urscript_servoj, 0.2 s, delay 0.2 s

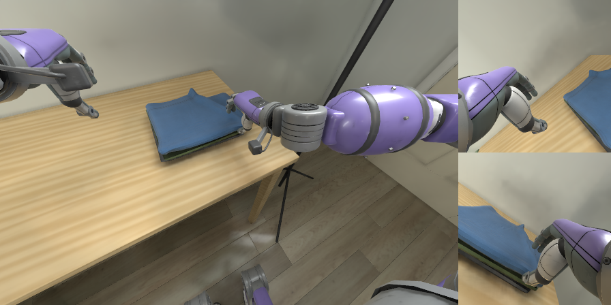R joints 102 72 -84 142 6 -63 83, 512 -180 79, 51 7 -86, 85 11 51, 53, tips 15 13 125, 21 80 125, 4 80 125, -12 81 122. L joints 123 45 -67 138 40 -102 74, 510 110 228, 45 6 -89, -89 5 -45, 52, tips 15 -13 125, 21 -80 126, 4 -80 126, -12 -81 122. Torso joints 303. Base. Head -22 52. Camera 188 -28 377, 57 -23 -79, -37 -93 0
servoj([1.7773, 1.2592, -1.4746, 2.4743, 0.1049, -1.0915, 1.4564]) # right
rq_move(115) # right
set_thumb([0.015, 0.013, 0.125]) # right
set_index([0.021, 0.080, 0.125]) # right
set_middle([0.004, 0.080, 0.125]) # right
set_ring([-0.012, 0.081, 0.122]) # right
servoj([2.1389, 0.7885, -1.1658, 2.4167, 0.7014, -1.7842, 1.2868]) # left
rq_move(116) # left
set_thumb([0.015, -0.013, 0.125]) # left
set_index([0.021, -0.080, 0.126]) # left
set_middle([0.004, -0.080, 0.126]) # left
set_ring([-0.012, -0.081, 0.122]) # left
set_torso([0.303])
set_base([0.000, 0.000, 0.0000])
set_head([-0.3840, 0.9069])

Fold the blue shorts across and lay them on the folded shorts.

servoj([1.7765, 1.2583, -1.4754, 2.4734, 0.1038, -1.0920, 1.4566]) # right
set_middle([0.004, 0.081, 0.125]) # right
servoj([2.3719, 0.9215, -1.1562, 2.4266, 1.0292, -1.7191, 1.3285]) # left
set_index([0.021, -0.081, 0.126]) # left
set_base([0.000, 0.000, -0.0001])
